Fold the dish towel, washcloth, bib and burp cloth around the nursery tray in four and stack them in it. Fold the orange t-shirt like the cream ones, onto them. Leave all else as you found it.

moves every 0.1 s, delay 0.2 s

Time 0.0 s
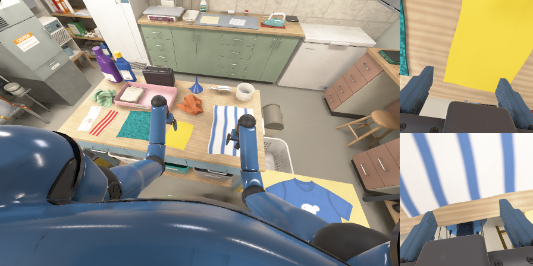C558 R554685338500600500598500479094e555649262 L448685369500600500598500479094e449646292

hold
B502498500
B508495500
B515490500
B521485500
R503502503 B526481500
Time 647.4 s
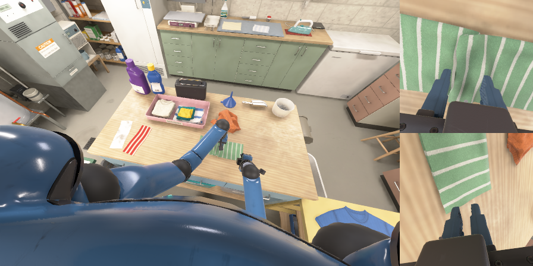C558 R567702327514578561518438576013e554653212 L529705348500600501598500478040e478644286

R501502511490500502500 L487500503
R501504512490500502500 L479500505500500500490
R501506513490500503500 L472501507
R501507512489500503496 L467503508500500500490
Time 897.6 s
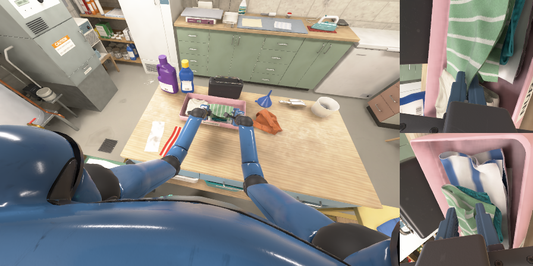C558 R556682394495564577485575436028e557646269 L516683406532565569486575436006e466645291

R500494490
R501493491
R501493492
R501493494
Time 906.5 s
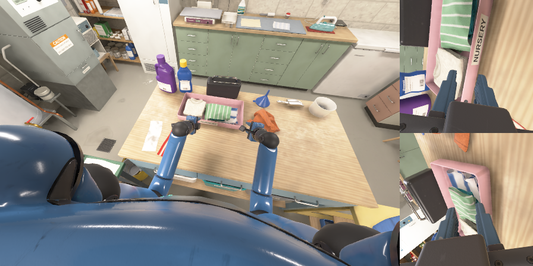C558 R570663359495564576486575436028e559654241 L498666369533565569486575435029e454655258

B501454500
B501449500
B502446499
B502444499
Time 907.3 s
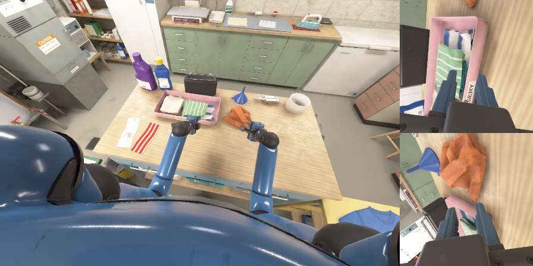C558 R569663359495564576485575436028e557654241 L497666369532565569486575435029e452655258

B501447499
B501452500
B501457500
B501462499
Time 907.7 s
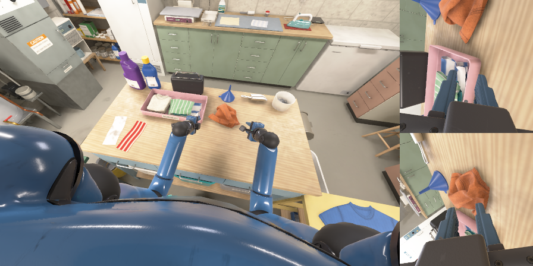C558 R569663359494564577485575436028e557654241 L497666369532565569486575436029e451655258

B501468499
B501476500
B501483500
B500491500
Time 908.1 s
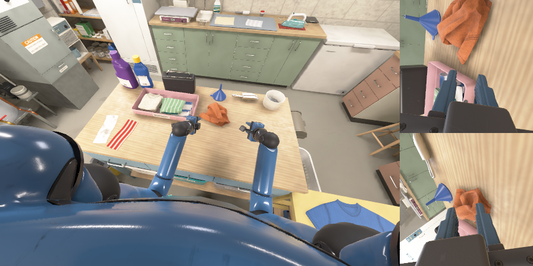C558 R569663359494564577485575436028e557654241 L497666369532565569485575436029e451655258

hold
hold
hold
hold
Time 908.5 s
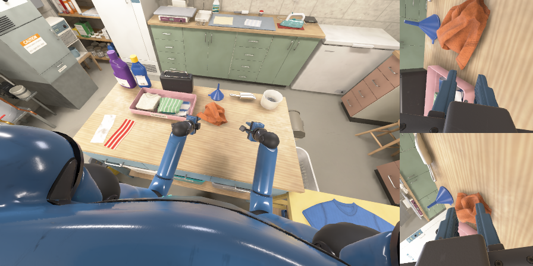C558 R569663359495564577485575436028e558654241 L497666369532565569486575436029e452655258

hold
hold
hold
hold
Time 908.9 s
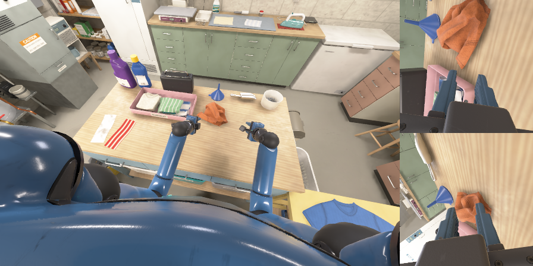C558 R569663359495564577485575436028e557654241 L497666369532565569486575436029e452655258

hold
R498501502500497498500 L500501501
R497502505500495495500 L502503502
R497503507500494494500 L503504503501500501500
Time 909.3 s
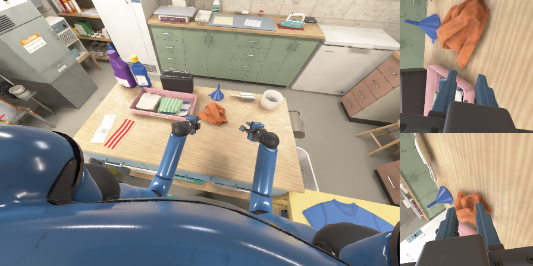C558 R569664360494564576489576436028e558654241 L498666369532565569486575436029e452655258

R497504508500493493500 L503504504501500501503
R496504508500492492500 L503504504
R495504508499491492503 L503505503
R494504509499490492500 L503505504500500501500
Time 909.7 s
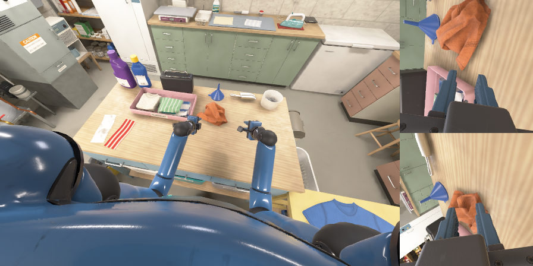C558 R567665363493565575505576435028e558654244 L499668371532565569485576436029e452655259

R495504509500490491500 L503505505501500501500
R495504510500490490500 L503506505501500501500
R495505510500489490500 L504506504
R495506511500489490500 L504505505501500501500
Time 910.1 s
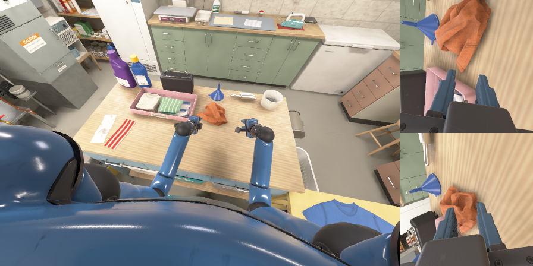C558 R565667367491567574524574436031e558653249 L500671372531565570484576437032e453655260

R494505511500489490500 L504506505
R493505511499488489500 L504507505501500501500
R494505512499488488503 L504507505501500501503
R494506512500488489500 L504507505
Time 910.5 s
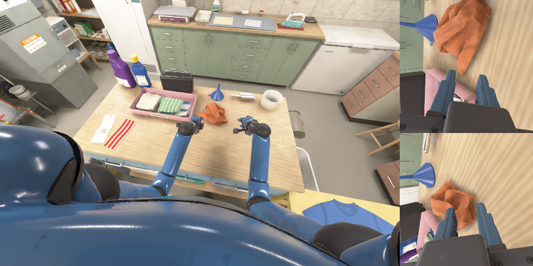C558 R562670373489569571549566443031e559652254 L502674375530564571483576438032e454655262

R494506512500488489504 L504507505501500501500
R494506511500487489500 L504506506
R494505512500487488500 L504507506501500501503
R494506512499488488500 L504507505
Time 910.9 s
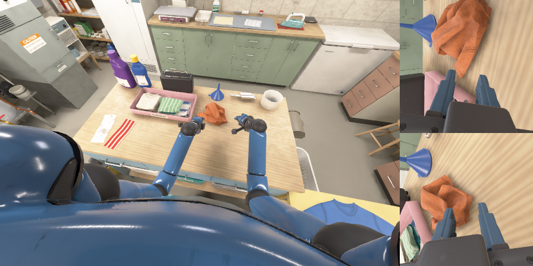C558 R559673378487571569570556455035e559650260 L504677378529564571482577439036e455654264

R494506512499488489500 L504507505500500501500
R494506511500488489500 L504507505501500501500
R494506511500488489503 L504506505501500501500
R494505512500488489500 L504506505
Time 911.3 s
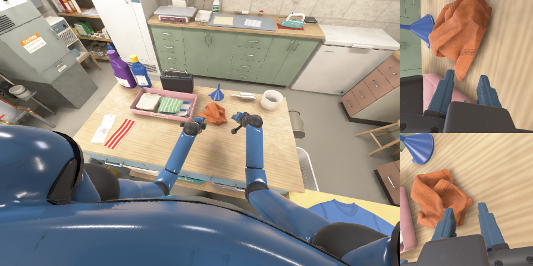C558 R557676383487574566584543468035e558648266 L506680380528563572481577439036e456654266

R495505511500488489504 L504506505501500501503
R495505511499489489500 L504507505
R495505510499489490500 L504506505501500501500
R495504510500490491500 L503505504
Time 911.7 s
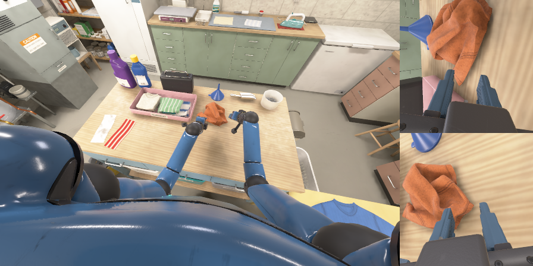C558 R554678389489577563596526486039e557645272 L508683383527563573480578440039e457654268

R495504509500490491500 L503505504
R496504509500491491500 L504505504501501501500
R496504509500491492503 L503505503
R496503508500492492500 L503504503500500501500
